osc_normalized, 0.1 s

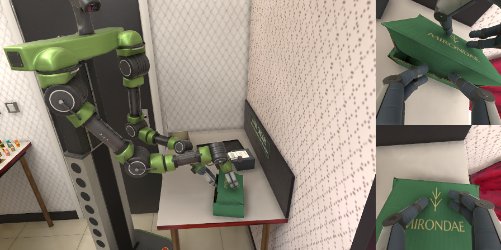R 620 121 984, 37 7 -93, 36 -93 7, 40, tips 0 -29 146, 12 28 146, -12 29 147. L 519 112 965, 60 11 -79, 46 -86 23, 39, tips 0 28 145, 12 -27 146, -12 -28 146. Base. Camera 809 -844 1797, -35 82 -45, 93 36 -6

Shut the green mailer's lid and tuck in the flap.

[-0.004, -0.001, -0.009, 0.000, 0.000, 0.000, 0.37, 0.000, 0.000, 0.000, 0.000, 0.000, 0.000, 0.000, 0.000, 0.000, -0.005, -0.003, -0.018, 0.000, 0.000, 0.000, 0.36, 0.000, 0.008, -0.002, 0.000, 0.000, 0.000, 0.000, 0.000, 0.000, 0.000, 0.000, 0.000]
